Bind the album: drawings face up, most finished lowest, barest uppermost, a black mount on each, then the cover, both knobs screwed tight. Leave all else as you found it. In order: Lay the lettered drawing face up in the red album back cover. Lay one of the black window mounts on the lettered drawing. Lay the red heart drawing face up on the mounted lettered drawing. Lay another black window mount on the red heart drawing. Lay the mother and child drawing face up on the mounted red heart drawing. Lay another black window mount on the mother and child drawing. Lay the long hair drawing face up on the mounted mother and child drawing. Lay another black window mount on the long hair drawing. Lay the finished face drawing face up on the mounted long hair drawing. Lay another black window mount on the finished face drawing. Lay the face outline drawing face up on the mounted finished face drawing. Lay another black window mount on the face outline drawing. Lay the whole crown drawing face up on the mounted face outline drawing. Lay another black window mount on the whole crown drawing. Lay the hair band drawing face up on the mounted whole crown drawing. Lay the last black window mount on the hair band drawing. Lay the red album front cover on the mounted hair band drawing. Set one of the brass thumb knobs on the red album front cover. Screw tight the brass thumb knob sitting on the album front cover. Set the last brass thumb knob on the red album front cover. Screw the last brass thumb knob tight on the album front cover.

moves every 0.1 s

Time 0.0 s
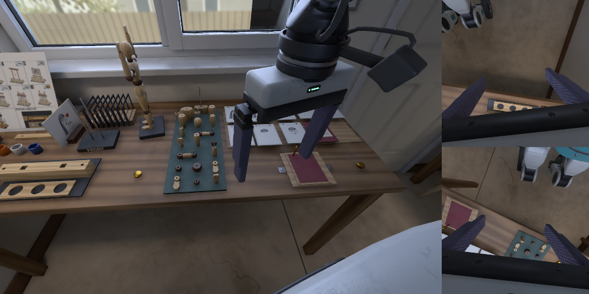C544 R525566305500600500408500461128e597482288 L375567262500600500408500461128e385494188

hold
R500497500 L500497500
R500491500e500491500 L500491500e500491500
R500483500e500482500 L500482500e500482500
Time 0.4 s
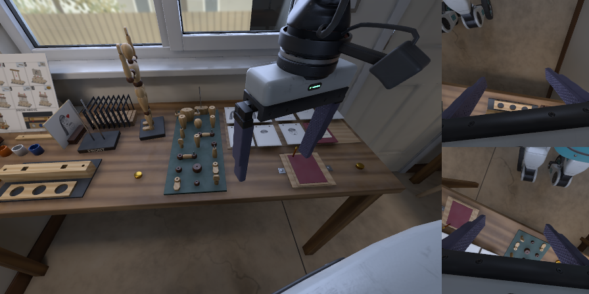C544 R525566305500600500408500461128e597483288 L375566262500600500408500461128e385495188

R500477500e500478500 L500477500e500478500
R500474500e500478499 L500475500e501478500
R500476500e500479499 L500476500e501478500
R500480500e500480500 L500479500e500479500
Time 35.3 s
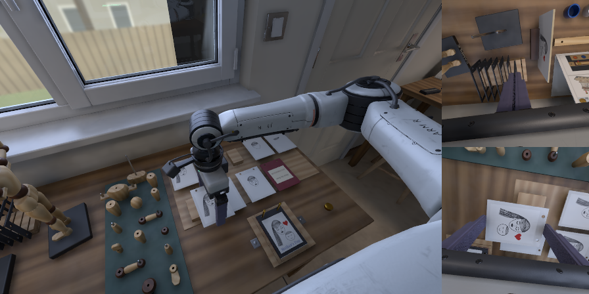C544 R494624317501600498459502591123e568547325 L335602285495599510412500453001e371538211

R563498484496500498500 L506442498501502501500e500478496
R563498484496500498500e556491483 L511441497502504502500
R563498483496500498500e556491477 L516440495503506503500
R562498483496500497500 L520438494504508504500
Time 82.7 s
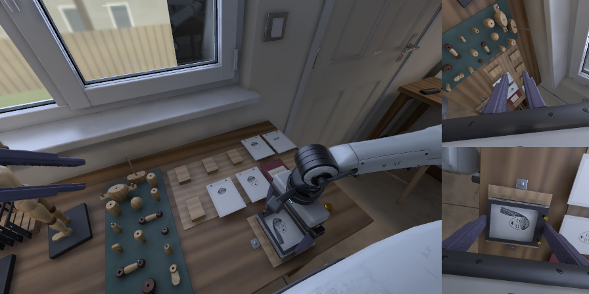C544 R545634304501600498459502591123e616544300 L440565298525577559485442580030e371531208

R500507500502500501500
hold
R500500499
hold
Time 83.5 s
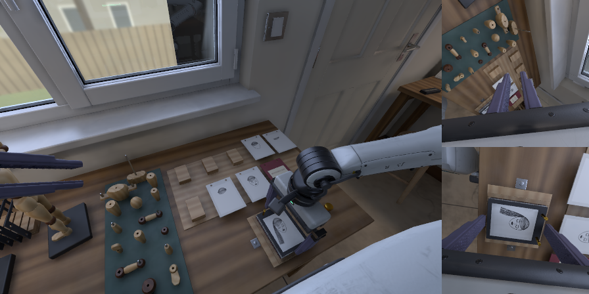C544 R545633304500600500459500591128e617543300 L438565298523577559482444581014e371531207

R495478514 L479482501496486497500
R490476528 L470462501494481495500
R485485541 L460450502494478494500
R482495549 L451449501493476494500
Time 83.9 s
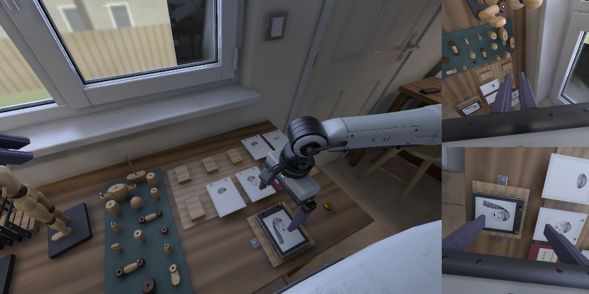C544 R540625318500600500459500591128e613540304 L423548299512580558455452575014e371525206

R481500551 L448462498492474493500
R481502550e475498521 L448479495492473493500
R484504543 L445494493492474493500
R488506534 L443504491492474493500
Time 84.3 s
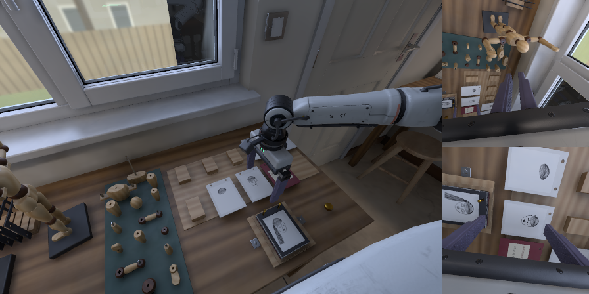C544 R533626336500600499459501591128e602540313 L403540297502586552427466559014e372522205

R492511522 L443515489492474493500e499503489
R495513512 L445523487491474493500
R498510505 L446530487492475494500
R500506502 L448537487492475494500
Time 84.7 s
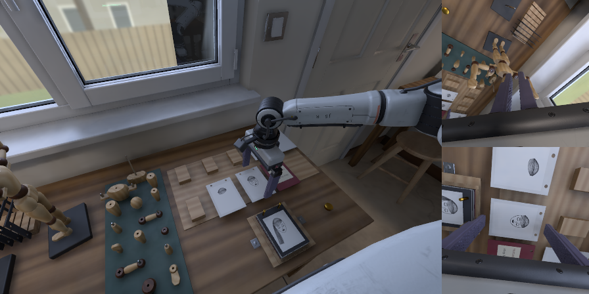C544 R531631343500600500459500591128e597542316 L376552291493592538405483526014e371525201

L452542489492475494500
L456546491492475494500
L461550495492475494500
L466554499493476494500e499508509
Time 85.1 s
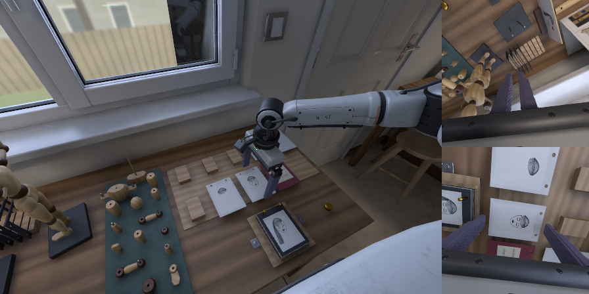C544 R531632343500600500459500591128e597543316 L357573287492597523401494490014e371530200

L472558504493477495500e500507513
L479561508494478495500
L487561511495481496500
L492559512496485497500
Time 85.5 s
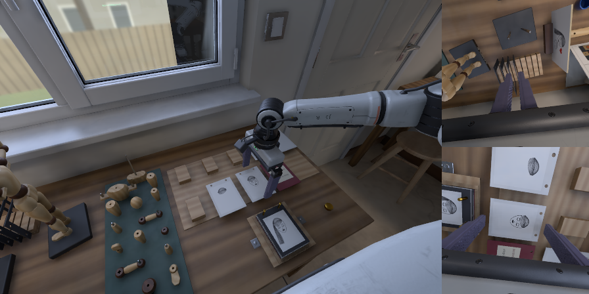C544 R531631343500600500459500591128e597543315 L350596290494599512407499463014e371534208

L497548510497490498500
L500535507499494499500
L501519504
L500507502
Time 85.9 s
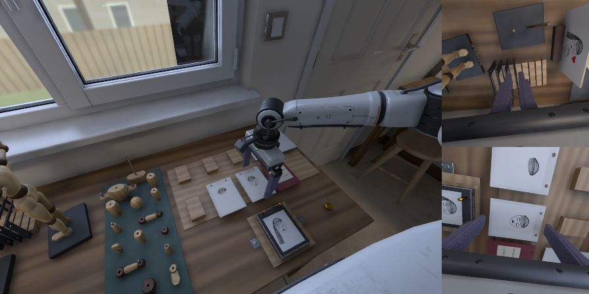C544 R531631343500600500459500591128e597543315 L349612293495600509412500453014e371540214

L500501501
L501500501500500500500
L501500500
L500500500
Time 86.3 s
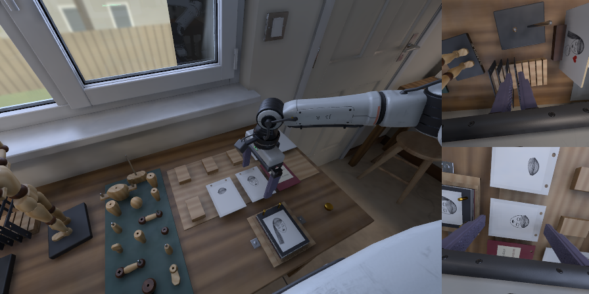C544 R531631343500600500459500591128e597543315 L349612293495599509412500453014e371540214

R500502500 L500501500
R500507500 L500505499
R499513500 L500511499
R499513500 L500516499
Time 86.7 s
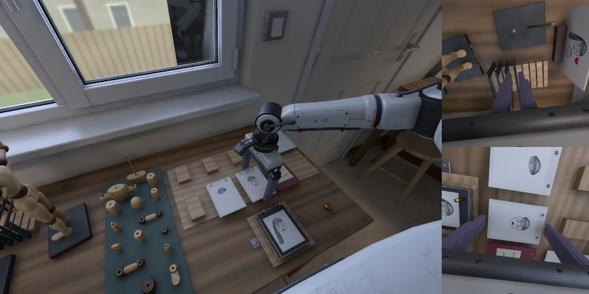C544 R531635343500600500459500591128e597544316 L349616293495599509412500453014e371541214

R499509500 L500519500
R500505500 L500515500e500500503
R500502501500500500492 L500508500500500500486e500498503
L500502500e500500501
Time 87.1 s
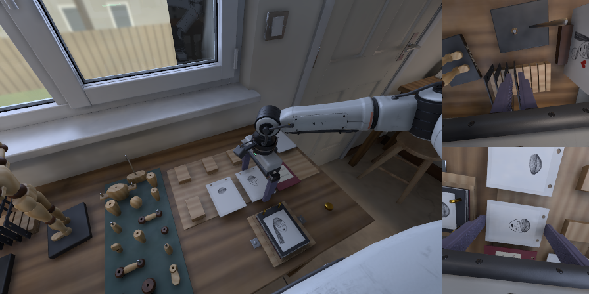C544 R530637343500600500459500591128e596545316 L349621293495600509412500453014e372541215

R500499500 L500501500
hold
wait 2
R500499500500500500496 L500500500
R500493500 L500494500
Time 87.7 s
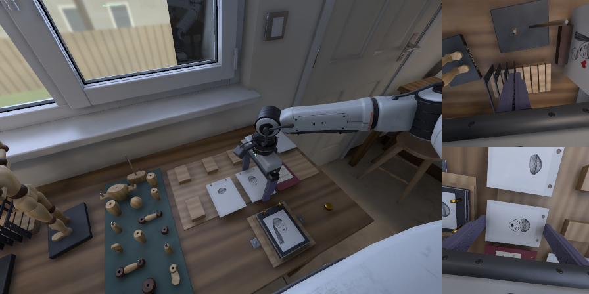C544 R530637343500600500459500591123e596545316 L349621293495600509412500453001e372542215

R501484498 L500485500
R504474490499500500500 L500469500
R508468478498500499500 L500454500
R514475463497500498500 L500445500
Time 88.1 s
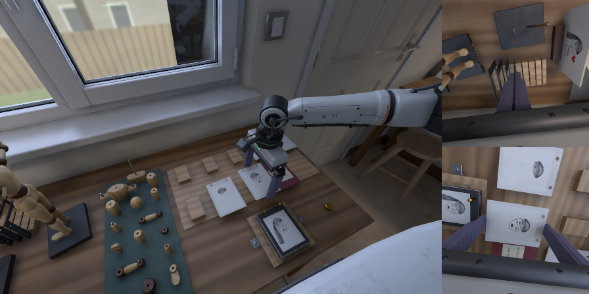C544 R532628340500600499459501591123e601541314 L349611293495599509412500453001e371538214

R518488452495500498500e521491486 L501442499500501500500
R520496447494500498500e521495484 L503442499501503501500
R520497447494500497500 L505442498502506502500
R517498453495500498500 L508439496502508503500
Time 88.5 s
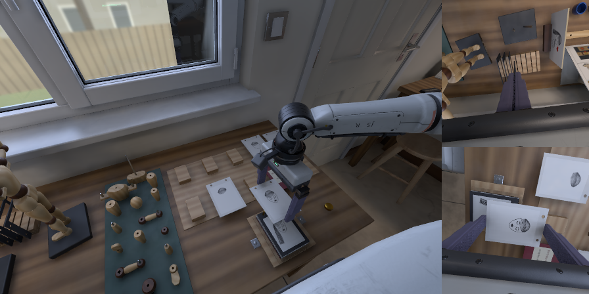C544 R540623319503600493459507591123e610539307 L350586292494599511410500456001e371530213

R514500462496500498500 L510437496503509503500e502478497
R510503474 L514436496503511503500
R505505485498500499500 L518437496504514504500
R502505494 L522442497504516504500
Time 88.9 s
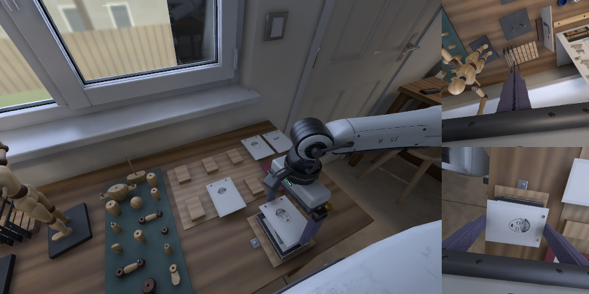C544 R545624304505599489459512590123e614540303 L356555290491598518404496473001e372522211

R500504498 L525446497505517504500
R500502500 L531450497506520505500e504483496
L536454497506523506500e505480493
L542462498507525507500e504484491
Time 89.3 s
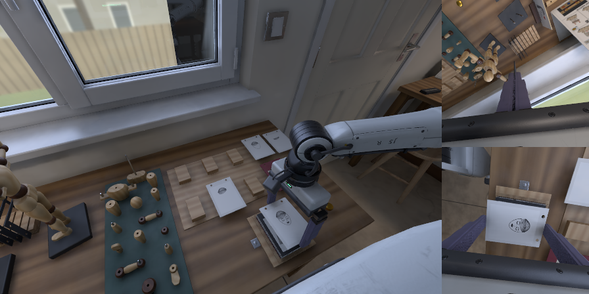C544 R545625304506599488459513590123e614540303 L369532289490595529401489502001e374514210

L546471499508527507500e502491491
L548481500508528507500e500497492
L549489501508528506500
L550497502508528506500
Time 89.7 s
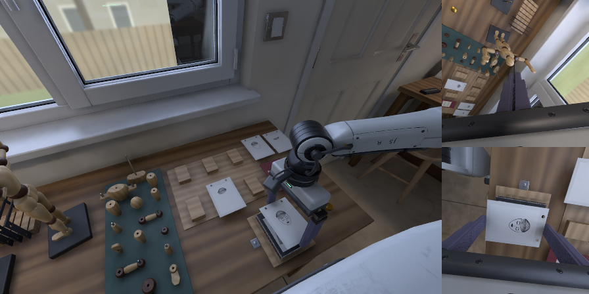C544 R545625304505599488459513590123e614540303 L390523289494590544412475540001e375512206

L551505503508528506500
L552514504508528506500
L552522505508527506500
L550530506507526506500
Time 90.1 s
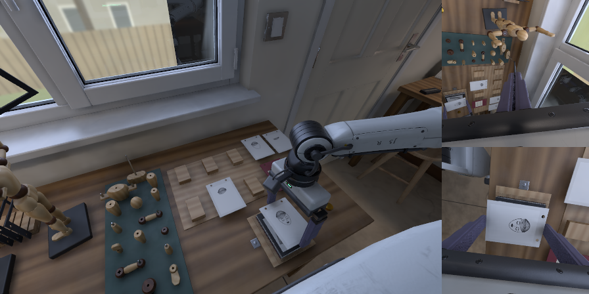C544 R545625304506599488459513590123e614540303 L412528290505584554438460568001e373516205

L547538508507524506500
L542546510507522505500
L538552511506521504500
L533554511505519504500
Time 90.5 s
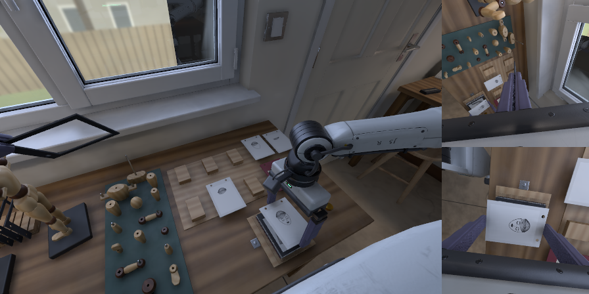C544 R545625304506599488459513590123e614540303 L431547294517579559468448579001e372524205

L527552510505516504500e498515502
L518540508504511502500e499512501
L510525505502506501500
L504513503501503500500
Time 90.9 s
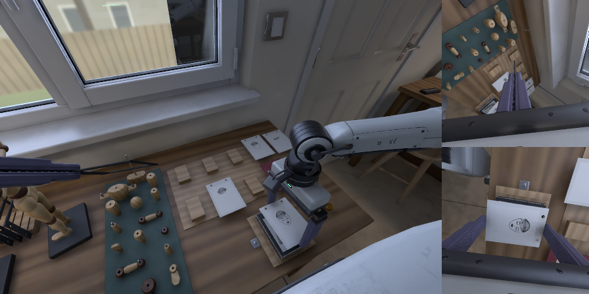C544 R545625304506599488459513590123e614540303 L440564298524577559485443581001e371529207

hold
hold
hold
R500502500
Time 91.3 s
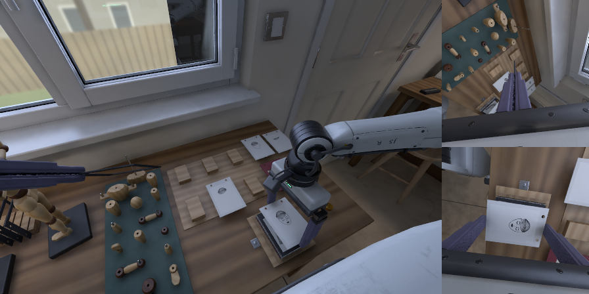C544 R545625304505599488459513590123e614540303 L440565298525577559485443581001e371530207

R499504500
R499506500
R500508501
R500507500
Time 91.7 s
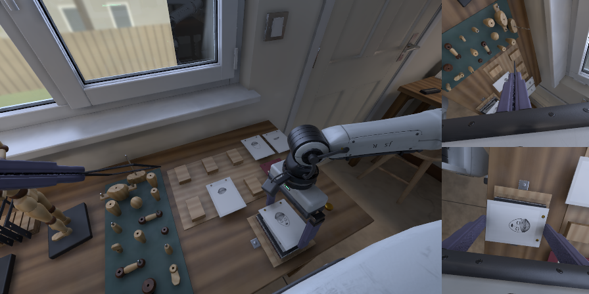C544 R545628304506599488459513590123e613541303 L440565298525577559485443581001e371530207

R500504499
R500502499
R500502499
R501502499
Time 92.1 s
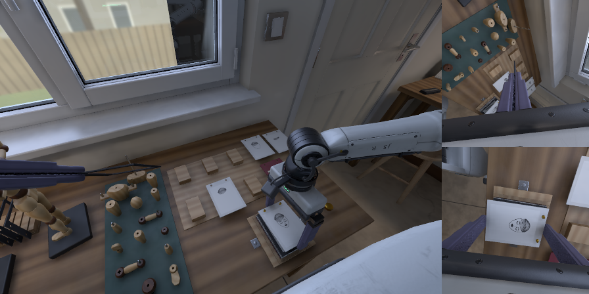C544 R545629304505599489459513590123e613542304 L440565298525577559485443581001e371530207

hold
hold
R501507500503500502500
R501514500507500503500
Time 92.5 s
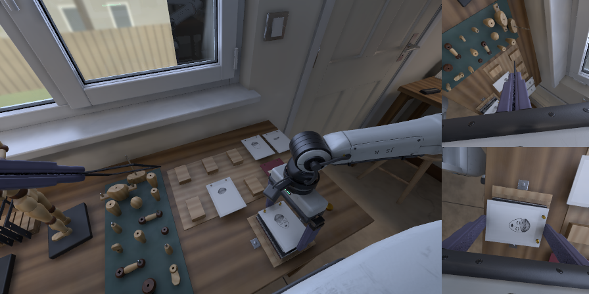C544 R545631304503600492459509591123e614542303 L440565298525577559485443581001e371530207

R500514500508500503500
R500511500506500503510
R500506500503500502500
hold
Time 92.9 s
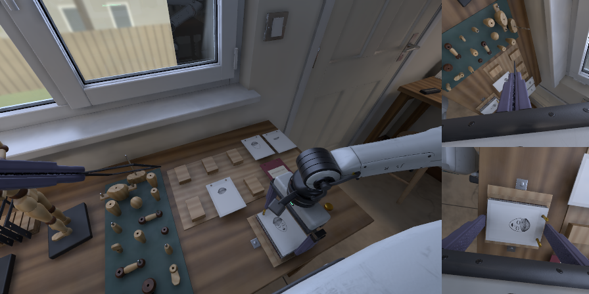C544 R545635304500600500459500591128e617543300 L440565298525577559485443581001e371530207

hold
R499499500 L501500500
R499493500 L506503501501503501500
R497483501499500501500 L513507502502507501500
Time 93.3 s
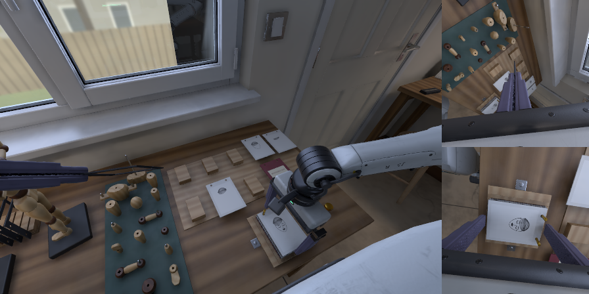C544 R545632304500600500459500591128e617543300 L442566298526576559488442580001e371530207

R490463502496498507500 L527514505504514501500
R481447503493496513500 L541520508507521502500
R473446503490494518500 L549523509508524502500
R467452504487493521500e506495493 L552524510508525502500e507512536
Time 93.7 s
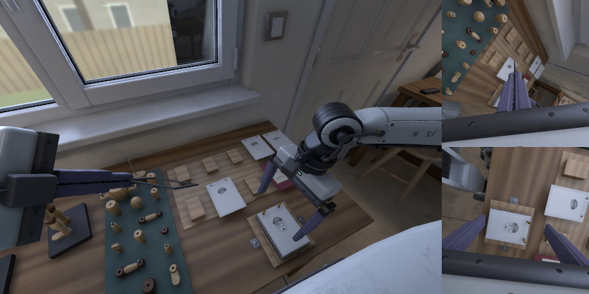C544 R536611305479597487453501588128e621539294 L460574302542572555514435574001e372534217

R465456505486493523500 L553524510508525503500e511512540
R465459504486493523500e499495503 L554523510508525503500e514515543
R465464502488494522500e495495507 L555523509508525502500e518516543
R466472500490495519500 L553522509508525502500
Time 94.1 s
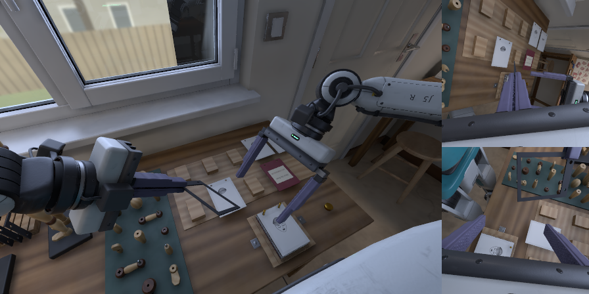C544 R522596306455583468444501583128e621537295 L481584305557569546539429558001e378540236

R472484496493497513500 L546519507507521502500
R479494494496499507500 L537514505505516501500
R488500494498499503500 L523508503503510501500
R495501497 L511504502502505500500
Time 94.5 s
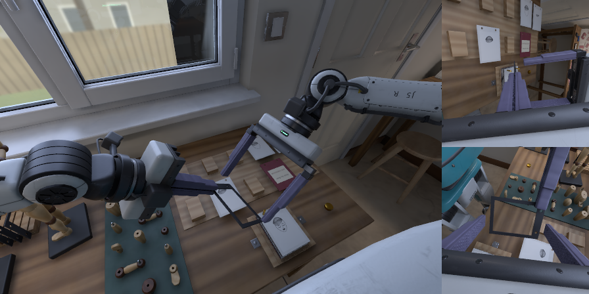C544 R513592304446574461441500581128e617537299 L497590308565567535554426540001e386544248

R498501499 L504502501501502500500
hold
hold
hold
R497505497
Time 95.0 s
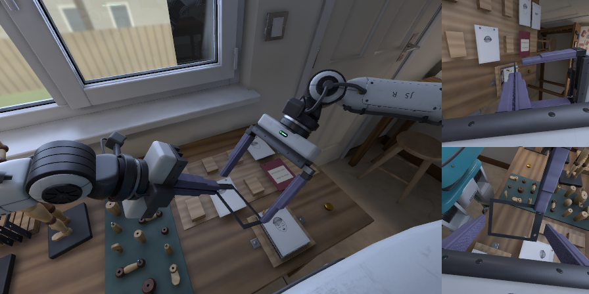C544 R512592304446574461441500581128e617537300 L498590308566567535555426539001e387545249

R493510494500501501500
R493511494
R495507496500500500492
R497504498
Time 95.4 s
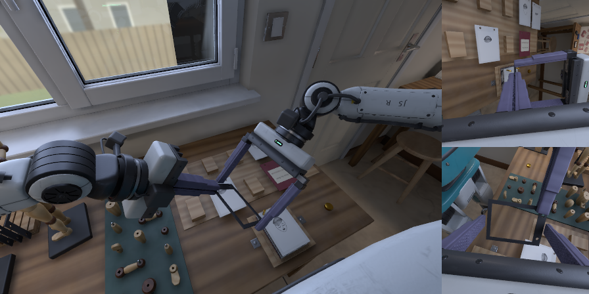C544 R510596302445574461442500581128e616539301 L498590308566567535555426539001e387545249

hold
R500500500
hold
hold
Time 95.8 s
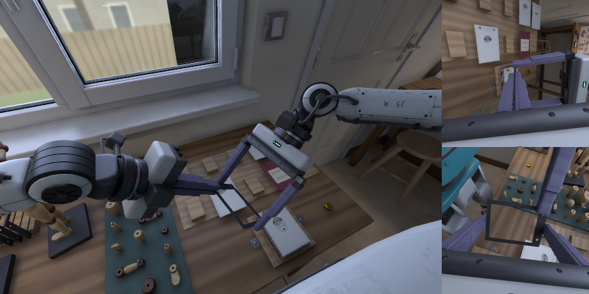C544 R510597302445574461442500581123e616539301 L498590308566567535554426539001e387545249

L500500500500500500528
R500500500500500500496
hold
hold
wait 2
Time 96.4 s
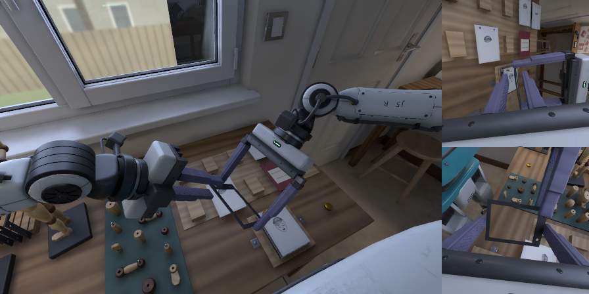C544 R510597302445574461442500581123e616539301 L498590308566567535554426539029e387545249

R502501500 L499499500
R510509503501501497500 L494495498500499500500
R521519506503502492500 L486490495499497500500
R533528506506503483500 L470482492497491499500
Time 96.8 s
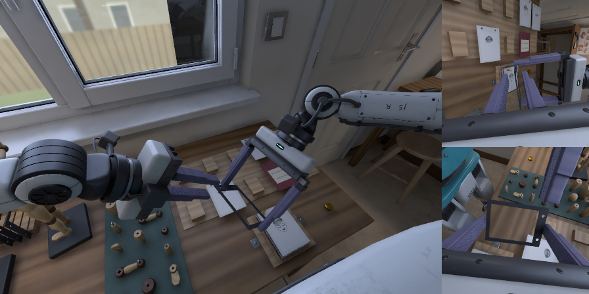C544 R514601303449578463443502582123e617539299 L495588307565567536554426541029e385544246

R543533503509504476500 L455477491495484498500
R546533502510505472500 L447477491493478498500e475482456
R545531501510506471500e496497506 L446479492492475498500e480481454
R541527501510505474500e491497510 L447481493492474497500
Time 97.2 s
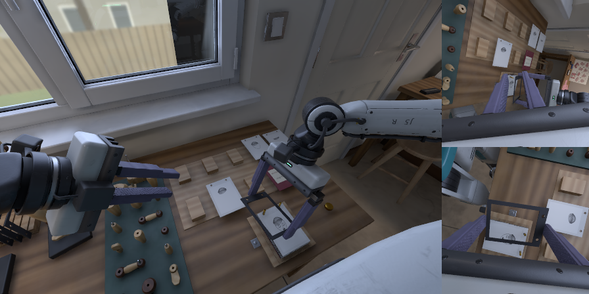C544 R533615304481596478452510587123e618538299 L474578303554569548536429561029e375537228

R535522500509504478500 L448481494492474497500
R524518500506503484500 L450480493491473498500
R514514500503502490500 L452480493491474498500
R507510500 L456482494492476498500
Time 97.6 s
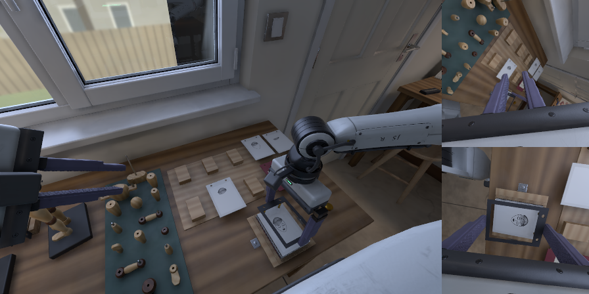C544 R544623304504599488459513590123e614539303 L452570300536573558505437577029e371532212

R502505500 L463485495493479498500
R500502500500500500500 L476489497496486499500
R500501500 L488494499498493499500
L495498500499497500500
